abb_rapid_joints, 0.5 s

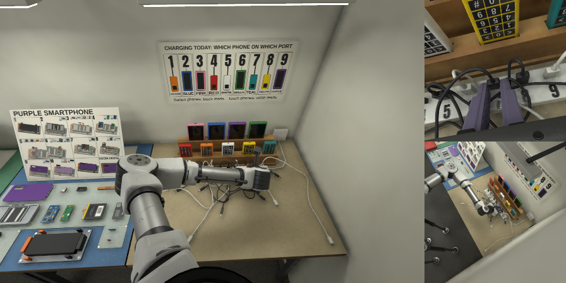R joints -33 79 115 111 -20 -73 -100, 782 -170 48, 73 -1 -68, 0 -100 1, 15. Torso joints 687. Base. Head -3 44. Camera 251 -4 723, 72 -3 -69, -5 -100 0
MoveAbsJ [-32.8,79.3,114.9,111.3,-20.5,-72.8,-100.3], vmax, fine, tool0;
g_MoveTo 14.7;
Set_torso [686.8];
Set_base [0.0,0.0,0.0];
Set_head [-2.7,43.9];

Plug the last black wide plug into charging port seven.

MoveAbsJ [-32.9,79.1,114.9,111.2,-20.2,-72.8,-100.2], vmax, fine, tool0;
g_MoveTo 0.5;
Set_base [0.1,0.1,0.0];
